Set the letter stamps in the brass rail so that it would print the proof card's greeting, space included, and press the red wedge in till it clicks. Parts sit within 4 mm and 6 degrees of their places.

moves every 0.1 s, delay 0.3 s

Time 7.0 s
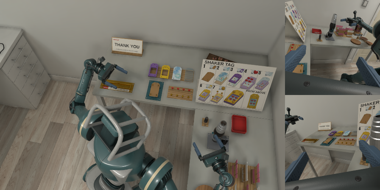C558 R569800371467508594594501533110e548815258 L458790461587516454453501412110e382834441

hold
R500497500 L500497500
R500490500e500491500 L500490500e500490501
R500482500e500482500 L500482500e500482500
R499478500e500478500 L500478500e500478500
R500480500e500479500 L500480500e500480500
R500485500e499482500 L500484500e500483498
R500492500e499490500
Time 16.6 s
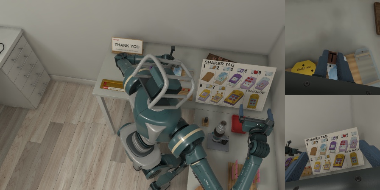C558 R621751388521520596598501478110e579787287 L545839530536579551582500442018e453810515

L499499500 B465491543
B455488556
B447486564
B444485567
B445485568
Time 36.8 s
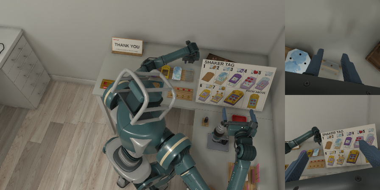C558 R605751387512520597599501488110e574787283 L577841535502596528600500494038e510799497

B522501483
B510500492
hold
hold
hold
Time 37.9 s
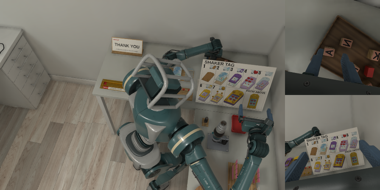C558 R620750389521520596598501478110e578787287 L606841539504596528599500484038e532799506

L498515500500500500500
L500509500
hold
hold
L500500499500500500466
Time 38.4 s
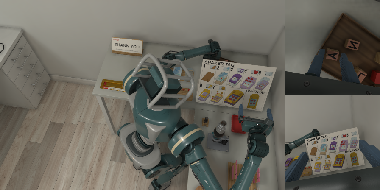C558 R620751389521520596598501478110e578787287 L605849539504596527599500485033e530803506

hold
hold
hold
hold
hold
hold
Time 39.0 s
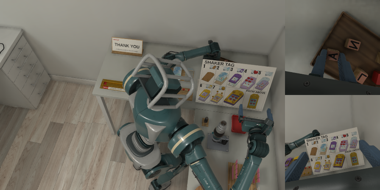C558 R620751389521520596598501478110e578787287 L605849539504596527599500485024e530803506

hold
L499500500
hold
L499500500
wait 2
L500485500
L498470500500502500500
L489466498500511500500e482489518
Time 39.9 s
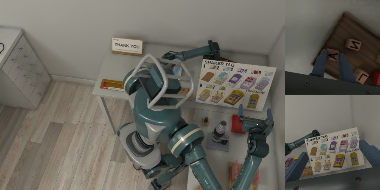C558 R620751389521520596598501478110e578787287 L604849539504596527599500485024e530803506

L478472496500521500500e467495526
L469484494500529500500
L464495492499533501500
L463500490499534501500
L463501486500534500500
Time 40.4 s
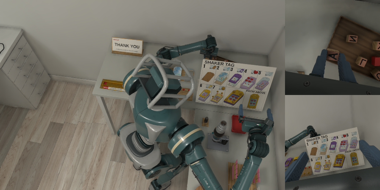C558 R620751389521520596598501478110e578787287 L596834537512596526591500458024e517800516

L461502482500535500500
L460503478499535501500
L460504473499534501500
L459505468499534500500
L457505465499535500500e451495499
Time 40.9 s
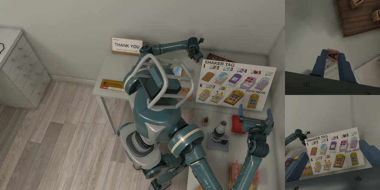C558 R620750389521520596598501478110e578787287 L575835529524596513546500411024e489802524

L456506462500535500500e454493496
L456507460500534500500
L458506460499533500500
L464505465499528501500
L472504473499521501500
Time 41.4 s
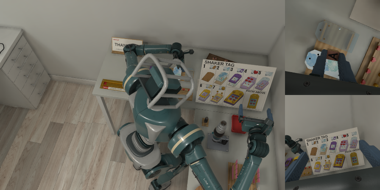C558 R620750389521520596598501478110e578787287 L551838510528596497484501401024e463798524

L485503485499512500500
L495501495
hold
hold
B499500501
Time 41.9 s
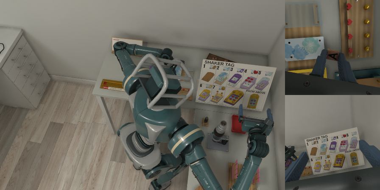C558 R620751389521520596598501478110e578787287 L539839498524596487453500412024e452790522

B494503505
B484509513
B473516522
B463522530
B455526536
B449528540
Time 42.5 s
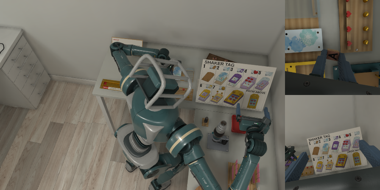C558 R614751393518520596598501482110e575787289 L528840499525596488456500410024e440791520

B446529543
L500500500 B446530543
B448529541
B453526538
B460522533
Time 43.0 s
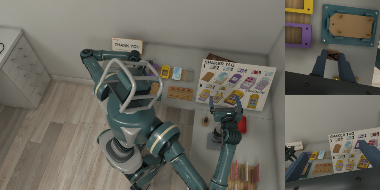C558 R581750406503520598600501497110e559787298 L480839498527596492471500404024e390790505

B469518526
B479512517
B490506508
hold
hold
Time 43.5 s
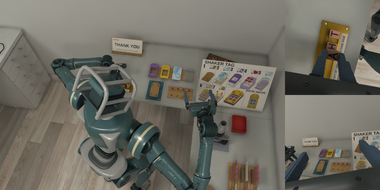C558 R556750412492520598600500508110e546787302 L445840492528596495482500402024e356790489

hold
hold
hold
L503507504500501500500
L505515507
L504518505500501500500
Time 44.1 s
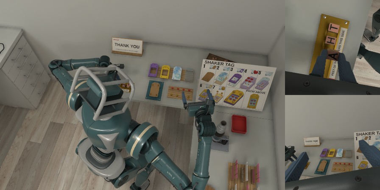C558 R556751412491520598600501509110e546787302 L445840492527596495482500402024e355791488

L502516502
L504511500
L507506499
L509503498
L508501498
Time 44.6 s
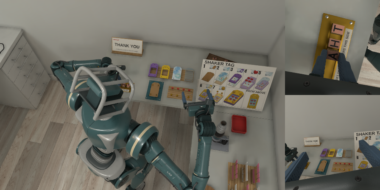C558 R555750412491520598600501509110e546787302 L446847494527596494481500402024e357795489

L505501499
L502502500
hold
hold
L500501500500500500510
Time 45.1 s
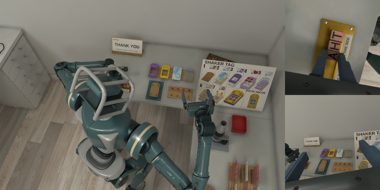C558 R555751412491520598600501509110e546787302 L450849494527596495481500402024e360798490

L500501500500500500508
hold
hold
hold
hold
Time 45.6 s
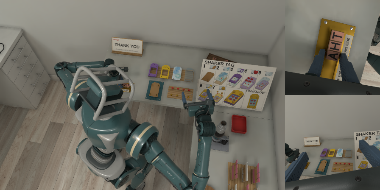C558 R555751412491520598600501509110e546787302 L450849494527596495481500402032e360799490

hold
hold
hold
L501500500
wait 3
L500484501
L502469505500499499500
L510468521499497495500
L519476540498495490500
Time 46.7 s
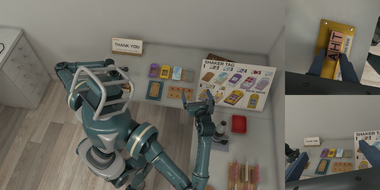C558 R555751412491520598600501509110e546787302 L450846494527596495481500402032e361798491

L525486553498493487500
L528494558499492485500
L529498560500491485500
L529500562500491485500
L529503562500491485500
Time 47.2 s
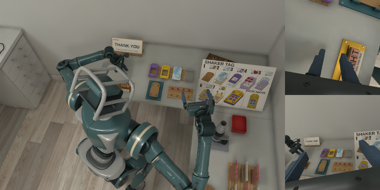C558 R555751412491520598600501509110e546787302 L461835515545589495491499400032e366800494

L528505559501491485500
L522504549502493488500
L516503537502494491500
L509502520
L503502506501499498500
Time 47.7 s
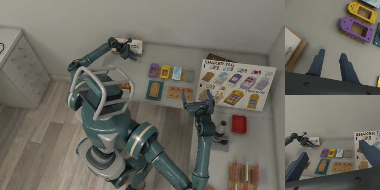C558 R555751412491520598600501509110e546787302 L476836547567574503506499400032e382808497

hold
hold
L500500500 B501499499
B506496495
B516490488
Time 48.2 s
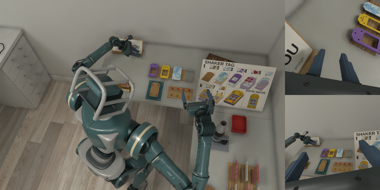C558 R555751412491520598600501509110e546787302 L478836552571571506509500400032e385809498

B527484479
B536477470
B543472464
B548468460
B551467458
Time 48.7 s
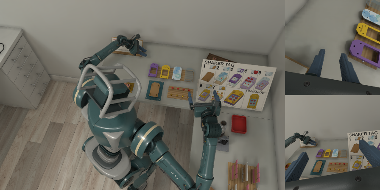C558 R569750409497520598600500502110e553787300 L500836553571570502503500400032e404809505

B552466457
B550468459
B545471463
B538475468
B530480475
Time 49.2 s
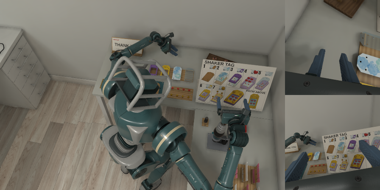C558 R604751398513520597599501487110e570787293 L559837551570571491487500401032e456809519

B520487483
B509494492
hold
hold
hold
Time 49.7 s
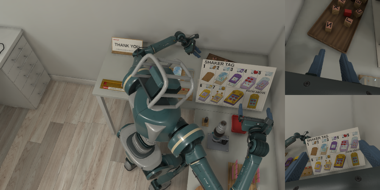C558 R621751389521520596598501478110e578787287 L589837545569571485478500402032e484809522

hold
hold
L517502500
L536504499
L551508498
L555510499
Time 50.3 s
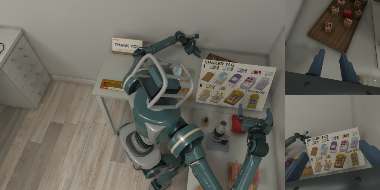C558 R620750389521520596598500479110e578787287 L589837546569571485479500402032e486809522

L548510499
L536508499
L519505500
L506502500
hold
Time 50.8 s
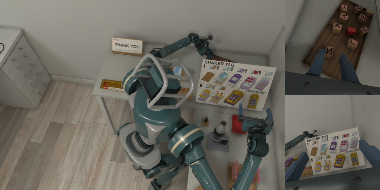C558 R620751389521520596598501478110e578787287 L615841545569571484478499402032e513806515

hold
hold
hold
L499500501
hold
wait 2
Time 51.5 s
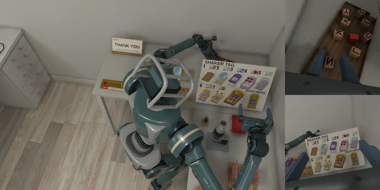C558 R620751389521520596598501478110e578787287 L618842545569571485479500402032e515806514

L499506501500500500495
L498512502
L499514501500499501500
L500512500
L500507499500500500500
hold
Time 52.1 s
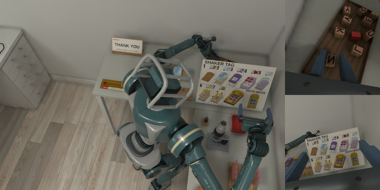C558 R620751389521520596598501478110e578787287 L617845545569571485479500402027e515807514

hold
L500499501500500500472
hold
hold
hold
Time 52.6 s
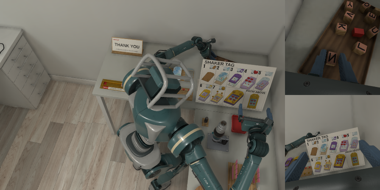C558 R620751389521520596598501478110e578787287 L617848545569571485479500402027e515808513

hold
hold
L500485500
L498471500500499500500
L486469500500493500500
L473474499500487500500
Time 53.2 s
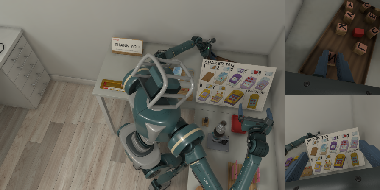C558 R620751389521520596598501478110e578787287 L617847545569571485479500402018e515807514

L461484498500483500500
L454494496499479500500e441508510
L448501495499476499500e439506505
L442503495499473499500
L439505495499471500500
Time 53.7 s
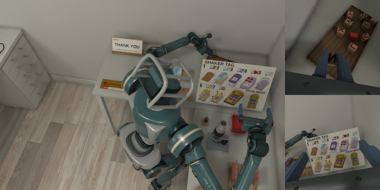C558 R620751389521520596598501479110e578787287 L603834545570571501501501400018e491808522

L439507495499471500500
L443508496500474500500
L454507497500479500500
L469505498499485500500
L485503500499492500500
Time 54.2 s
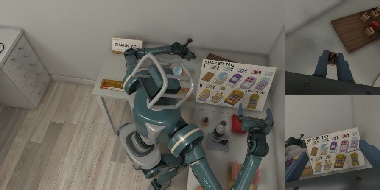C558 R620751389521520596598501479110e578787287 L571837543561571536551500414018e461805521

hold
hold
hold
B497499505
B491498515
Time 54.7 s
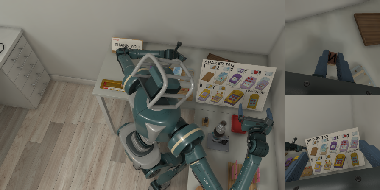C558 R620751389521520596598501478110e578787287 L560838542554571546566500425018e455802520

B485495528
B479492540
B473490550
B468488559
B465487566
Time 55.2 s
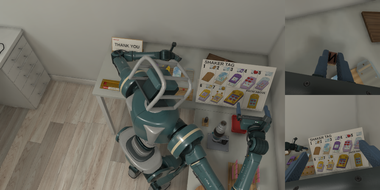C558 R617751394513520597599501486110e583787288 L544839541550571550571499430018e442802511

B463485571
B461484574
B461484574
B462485573
L500500500500500501500 B464486569
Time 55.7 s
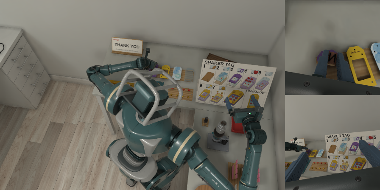C558 R603751405488520597599501512110e597787295 L495839529535571561587499450018e404802474

B466487564
B470489556
B476491546
B482493536
B487495524
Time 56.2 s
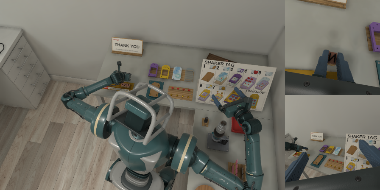C558 R587750412464520591593500537110e609787304 L451838505518571568597500474018e377802429

B494498511
hold
hold
hold
hold
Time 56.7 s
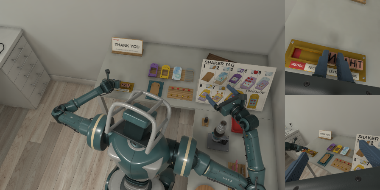C558 R582750414457520588590501544110e613787308 L439838495513571569598500482018e372802413

hold
L502508502
L504516504500501500500
L503519503
L502517500
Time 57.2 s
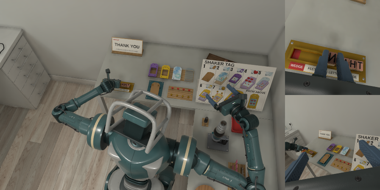C558 R582750414457520588590501544110e612787308 L440840496513571569598500482018e372803414

L502512499
L501507500
L501507500
L500503500
hold
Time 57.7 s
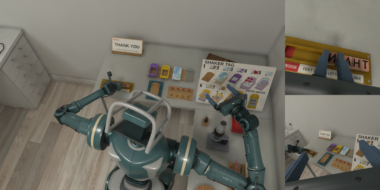C558 R582751414457520588590501544110e612787308 L441847497513571569598500481018e374807414

hold
L500502500500500500510
L500502500500500500506
hold
L500499500
hold
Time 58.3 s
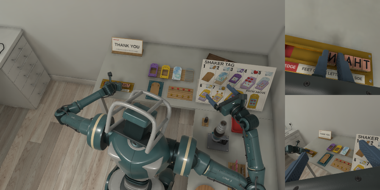C558 R582751414457520588590501544110e612787308 L441848497513571569598500481025e374808413

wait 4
L501500500
hold
hold
hold
L500486501
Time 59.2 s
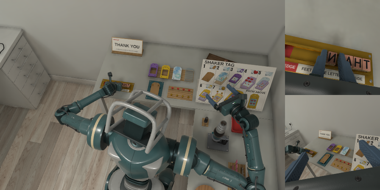C558 R582751414457520588590501544110e612787308 L441848497513571569598500481024e374808414

L502473503500501500504
L508471515500506500500
L516476529500513500507
L524487541500518500500
L528497547500521500505
L529504549500523500500
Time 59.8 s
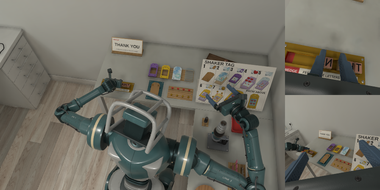C558 R582750414457520588590501544110e612787308 L444838501518571568597500474033e377806419

L529506549501523500500
L526507545501521500500
L524508542500519500500
L521507536500516500500
L517507528501513500500
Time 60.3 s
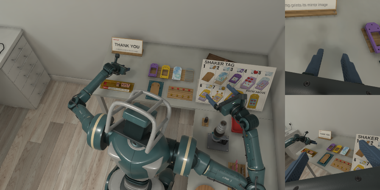C558 R582750414457520588590501544110e612787308 L460837527544571555578500438039e397809436

L509505517501508501500
L503503506
hold
hold
hold
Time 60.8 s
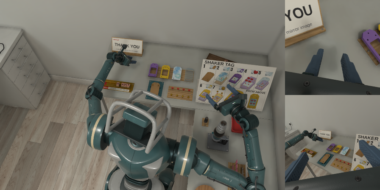C558 R582751414457520588590501544110e612787308 L469840542556571543561500421039e416804446

hold
B501500499
B503501493
L500500500 B507503482
B512505471
B517507461
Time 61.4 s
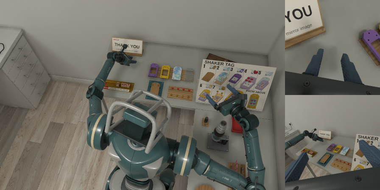C558 R582750413458520588590501543110e612787307 L470840542556571543561500421039e417804447

B521508452
B524509444
B527510437
B529510431
B531511427
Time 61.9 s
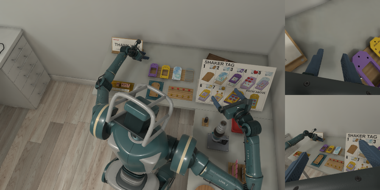C558 R591750407472520594596501528110e604787298 L501840552562571534547500412039e433804467

B533511424
B533511423
B533511423
B532511425
B531511428
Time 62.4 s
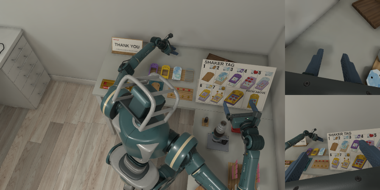C558 R605750393500520598600501500110e586787285 L559840558569571515521500402039e470804495

B529511433
B526509439
B522508446
B519507455
B515506465
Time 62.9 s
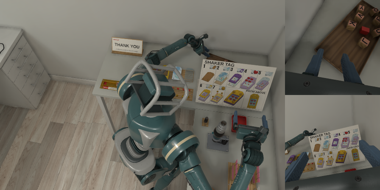C558 R614750377526520594596501473110e567787277 L613840548570571496494500400039e511804511

B510504476
B505502486
hold
hold
hold
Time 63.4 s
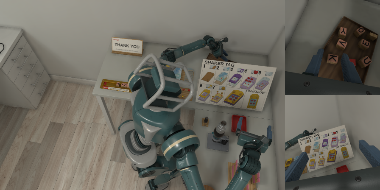C558 R617751369537520591592501462110e558787276 L637840539569571487482500402039e530804514

hold
hold
L499508499500501500495
L499516498
L499519499
L499515500
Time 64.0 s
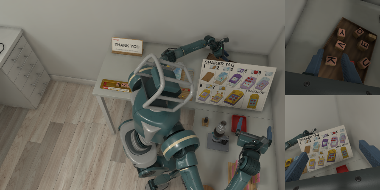C558 R616751369537520591593501462110e558787276 L636841539569571487482500402038e530805514

L500508500
hold
hold
L500500499500500500466
hold
